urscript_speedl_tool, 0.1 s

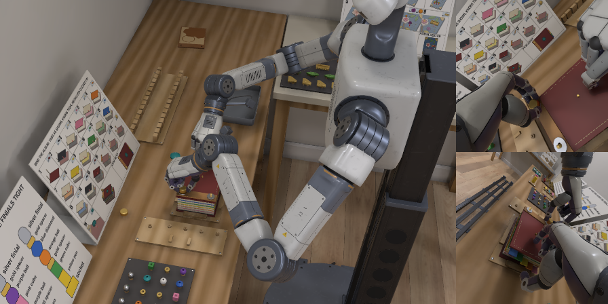R 17 1255 1383, -4 98 -17, -25 -18 -95, 41, tips 15 8 117, 15 86 118, 6 43 74, -10 40 66, -21 39 60. L -53 1235 1246, 0 100 0, 94 0 -35, 12, tips 18 -33 124, 24 -60 124, 6 -61 124, -9 -40 62, -21 -40 56. Base. Camera 1325, 4 66 75, 100 -6 0

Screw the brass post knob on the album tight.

speedl(in_tool([0.000, 0.000, 0.000, 0.00, 0.00, 0.00]), a=5) # right
rq_move(146) # right
set_thumb([0.000, 0.000, 0.000]) # right
set_index([0.000, 0.000, 0.000]) # right
set_middle([0.000, 0.000, 0.000]) # right
set_ring([0.000, 0.000, 0.000]) # right
set_little([0.000, 0.000, 0.000]) # right
speedl(in_tool([0.000, 0.000, 0.000, 0.00, 0.00, 0.00]), a=5) # left
rq_move(255) # left
set_thumb([0.000, 0.000, 0.000]) # left
set_index([0.000, 0.000, 0.000]) # left
set_middle([0.000, 0.000, 0.000]) # left
set_ring([-0.010, 0.000, -0.015]) # left
set_little([-0.009, -0.002, -0.010]) # left
set_base([0.000, 0.000, 0.00])
